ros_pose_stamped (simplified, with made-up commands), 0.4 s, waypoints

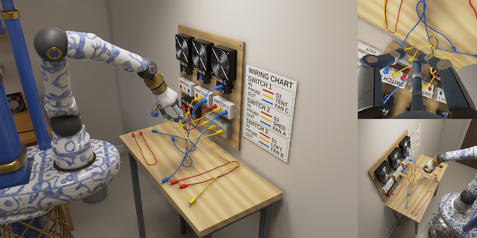R 476 -23 218, 45 9 -89, -24 97 -2, 18, tips 0 -34 146, 8 5 147, -7 3 147. Base. Camera 179 -1123 771, 23 87 -44, 96 -28 -4
pose: {position: {x: 0.4755, y: -0.0227, z: 0.2176}, orientation: {x: -0.121, y: 0.964, z: 0.017, w: 0.237}}
gripper: {position: 0.0177}
thumb: {thumb_x: 0.0000, thumb_y: -0.0338, thumb_z: 0.1464}
index: {index_x: 0.0081, index_y: 0.0047, index_z: 0.1469}
middle: {middle_x: -0.0067, middle_y: 0.0030, middle_z: 0.1466}
base: {forward: 0.0000, left: 0.0000, turn_left: 0.000}

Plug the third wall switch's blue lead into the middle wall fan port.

pose: {position: {x: 0.4238, y: 0.0349, z: 0.1705}, orientation: {x: -0.262, y: 0.936, z: 0.055, w: 0.228}}
gripper: {position: 0.0171}
thumb: {thumb_x: 0.0000, thumb_y: -0.0338, thumb_z: 0.1468}
index: {index_x: 0.0071, index_y: 0.0043, index_z: 0.1465}
middle: {middle_x: -0.0067, middle_y: 0.0039, middle_z: 0.1466}
base: {forward: 0.0002, left: 0.0000, turn_left: 0.000}
